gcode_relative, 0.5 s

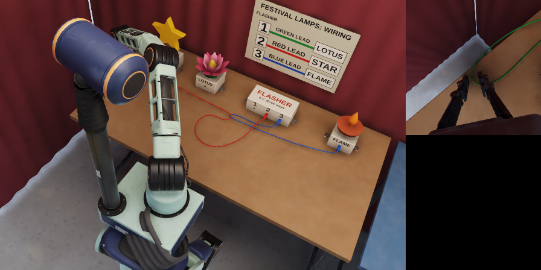R 490 550 24, 13 28 -95, 90 -43 0, 28. Base. Camera -525 -355 1273, 57 26 -78, 49 -87 7

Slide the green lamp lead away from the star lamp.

G91 G1 X0.0 Y0.0 Z0.0 A0.0 B0.0 C0.0 S0.0
